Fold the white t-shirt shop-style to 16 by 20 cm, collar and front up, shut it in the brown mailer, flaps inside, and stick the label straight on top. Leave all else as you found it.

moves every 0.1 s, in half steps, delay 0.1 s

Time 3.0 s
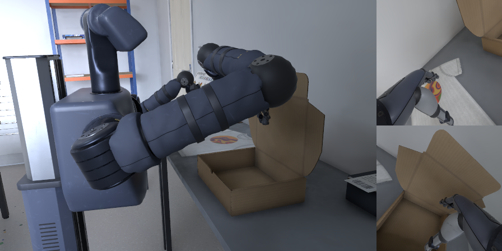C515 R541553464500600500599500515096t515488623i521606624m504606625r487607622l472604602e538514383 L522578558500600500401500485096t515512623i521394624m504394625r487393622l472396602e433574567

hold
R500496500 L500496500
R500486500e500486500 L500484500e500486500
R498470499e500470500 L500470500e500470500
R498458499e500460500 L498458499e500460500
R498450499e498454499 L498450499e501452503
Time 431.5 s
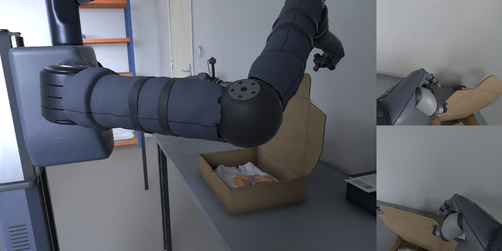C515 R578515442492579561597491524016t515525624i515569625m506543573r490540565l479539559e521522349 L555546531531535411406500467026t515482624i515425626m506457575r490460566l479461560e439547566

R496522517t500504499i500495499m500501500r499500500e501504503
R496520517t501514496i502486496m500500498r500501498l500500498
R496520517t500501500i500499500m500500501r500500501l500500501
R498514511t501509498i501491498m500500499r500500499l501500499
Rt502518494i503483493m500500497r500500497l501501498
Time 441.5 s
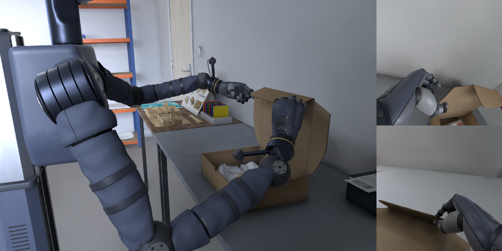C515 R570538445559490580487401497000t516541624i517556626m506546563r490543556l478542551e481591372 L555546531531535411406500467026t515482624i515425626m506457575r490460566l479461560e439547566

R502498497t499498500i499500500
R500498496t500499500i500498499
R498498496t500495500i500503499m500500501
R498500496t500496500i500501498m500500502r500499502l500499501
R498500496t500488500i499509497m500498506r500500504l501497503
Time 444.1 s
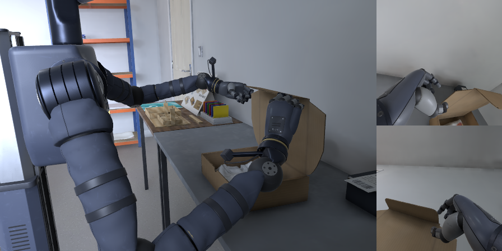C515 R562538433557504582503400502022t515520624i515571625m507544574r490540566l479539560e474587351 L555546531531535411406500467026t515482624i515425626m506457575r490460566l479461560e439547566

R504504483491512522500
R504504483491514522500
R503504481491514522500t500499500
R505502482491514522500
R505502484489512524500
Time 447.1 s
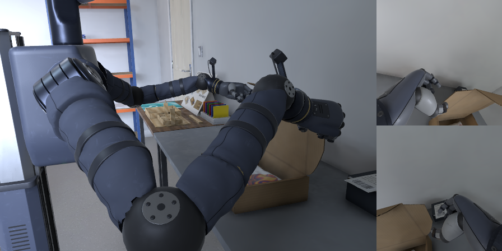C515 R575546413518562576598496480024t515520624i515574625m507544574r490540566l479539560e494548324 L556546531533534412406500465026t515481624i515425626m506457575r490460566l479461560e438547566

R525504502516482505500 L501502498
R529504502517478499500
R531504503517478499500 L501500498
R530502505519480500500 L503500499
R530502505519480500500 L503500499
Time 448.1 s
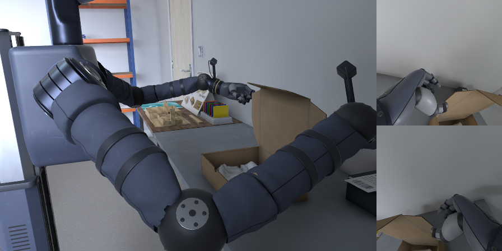C515 R588547415484536592599501517024t515520624i515574625m507544574r490540566l479539560e502557338 L557547530533534412406500465025t515481624i515425626m506457575r490460566l479461560e439547566

R502500501503498499500
hold
hold
R496504514t500502500i500498500e499496497 L504504486501500498500t500497500i500503500
R490506527499500497500t500504500i500497500 L507508474t500495499i500506499m500500499l500500499
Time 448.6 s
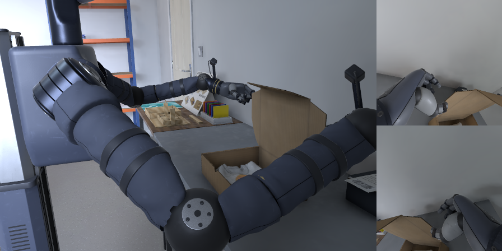C515 R589547416483534592598500518024t515520624i515574625m507544574r490540566l479539560e503557338 L557547530533534412407500464025t515481624i515426626m506457575r490460566l479461560e439547565

R490508531500502496500t500503500 L508510469499500497500t500498500i500503500
R490510531t500502500i500497500 L508508469500498496500t500497500i500504500
R490508531501502498500t501508499i501492499m500500498r500500498l500501498 L509508468t501490499i501510498m500500498r500499498l501500498
R490508531502500497500t500503500i500496500m499500500r500501500l500501500 L509508468501500498500t500497500i500505500m500500501r501500500l501500500
R490510531502500497500t500503500i500497500m500500501r500500501l500500501 L508508469501500498500t499498501r500500501
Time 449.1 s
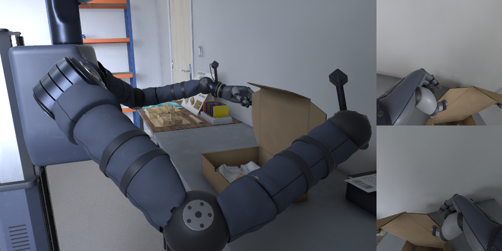C515 R586549425485534593598498517013t516527624i516567625m507544573r490540565l479539558e502560340 L559549521535534413407503464011t516472624i516436624m506457573r490460565l479461558e442549564

R489508529499502497500t499498500i499501500r500500501 L507508471501498498500t499501500i499499500m500500501r500500501l500500501e506498499
R494504517t500504499i500495499m500500499r500500499l500500499 L505504482t501490498i501509498m500500498r500500499l500500499e504496500
Rt500501500i500498500m499500500r499500500l501500500 Lt500497499i500503499m500499500r500499500l500500501e502498501
Rt500502500i500497500r500500499 Lt501490498i501509498m500500499r500500498l500500499
Rt501508498i501492498m500500498r500500498l500500498 Lt499504501i499495501m500500501r500500501l500500501
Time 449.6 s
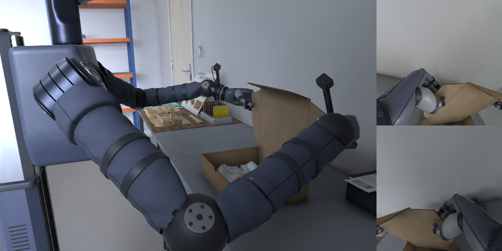C515 R585550430486534593599496517010t515529624i516564625m506544573r490540566l479539559e502561341 L560550516536534413407504463004t516467623i516440624m506456573r490459565l479461559e443549564

Rt500502501i500497501m500500501r500500501l500500501 Lt499502502i499498502m500500501
Rt500501501i500499501r500500501l500500501 Lt499500502i499499502
Rt499500501i499499501 Li500503501
Rt499503500i500495500 Lt500494500i501506500
Rt499504500i500495500 Lt500494500i501507500
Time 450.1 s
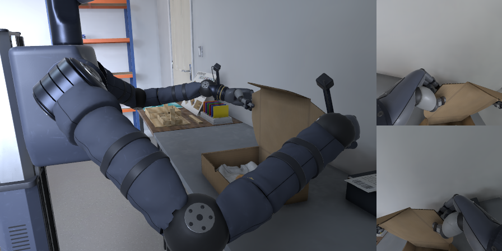C515 R585550430486534593599496517004t515532624i516560626m506543574r490540566l479539560e502561341 L560550516536534413407504463003t515466625i516441626m506456574r490460566l479461560e443549564

Rt500504500i501495500 Lt500494500i501507500
Rt501504500i501495500 Lt500494499i500506499
Rt500504500i500495499 Lt501495498i501507498
Rt500503500i500496499 Lt502486494i503514494m500500498r500500497l500500498
Rt500503499i501495498 Lt503477490i504520490m500500497l501500497
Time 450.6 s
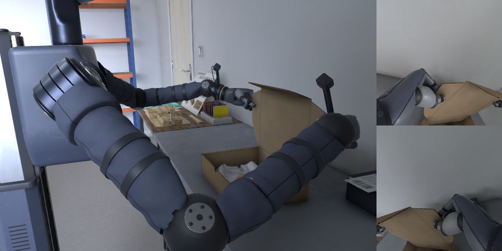C515 R585550430486534593599496517000t515537624i516553626m506543575r490540566l479539560e502561341 L560550516536534413407504463000t515462625i517448626m506456574r490460566l478461560e443549564

Rt501512495i502487495m500500497r500500498l500500498 Lt502475489i503520490m500500497r500500497
Rt502519492i504480491r500500497 Lm500500497r500500497l501499497
Rt502521491i504478490m501500497r500500497l501500497 Lm500500497r500500497
Rm501500497r500500497 Lt502478491m500500497r500500497l500500498
Rm500500497r500500497l501501497 Lm500500497r500500497l500500498
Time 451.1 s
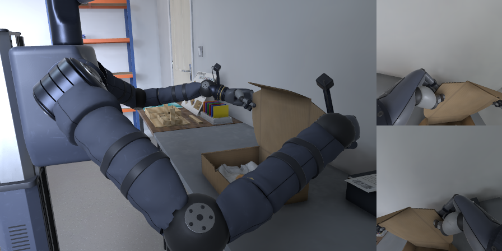C515 R585551430486534593599496517000t515539624i517551625m506544571r490540563l479539557e502561341 L560550516536534413407504463000t515460624i518448626m506456569r490460561l479460555e443549564

Rm500500497r500500497
Rm500500497r500500497l500500498 Lm500500497r500499497l500499498
Rm500500497r500501497l500500498
Lt503478490m500500497l500499498
Rm500500497r500501498l500501498 Lm500499498r499499499
hold
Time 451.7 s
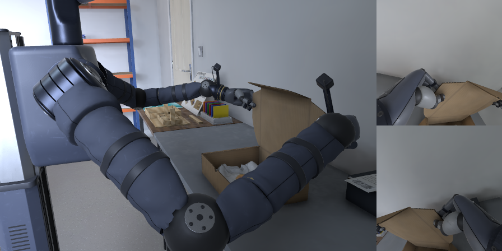C515 R585550430486534593599496517000t515539624i517551625m506544566r490541558l479540553e502561341 L560550516536534413407504463000t515460624i518448626m506456564r490459557l478459552e443549564

hold
R498500499500504500500m500501499r499501499l500501499 L497500501501496498500t503478491i503522489r500498499l500499500
R494500498503510499500 L496500500498490499500
R491500499503516499500 L492500497498484499500
R491500499500520500500 L490500496500480500500
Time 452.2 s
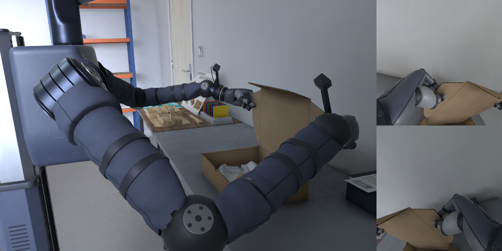C515 R584551430491533594599496511000t515539624i517551625m506545563r490542556l478542551e500561339 L560551516541533415409504458000t515460624i517448625m506455563r490457556l478458551e440547565

R491500499500520500500 L490500496500480500500
R490500501503520499500 L492502495498480499500
R490500501503522499500 L493502493498478499500
R489500502502522501500 L493500493498478499500
R488500504502520501500 L493500493498478499500
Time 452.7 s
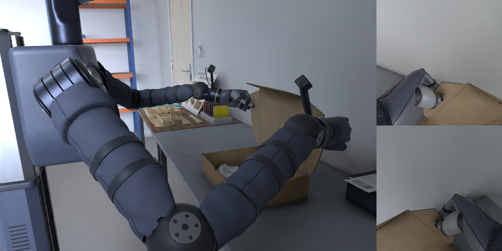C515 R582551429510533594600496491000t515539623i517551625m506545563r490542556l478542551e495564336 L558551515557533424419504441000t515459624i517447626m506455563r490457556l478458551e437554563

R488500504500520500500 L492502490498478499500
R485500505500522500500 L490502489500478500500
R485500505502522501500t504519492r500501499 L491502487500478500500e504540472
R486502508503522499500 L492502486497478501500e506538468
R485502509501520498500 L492502483497480501500
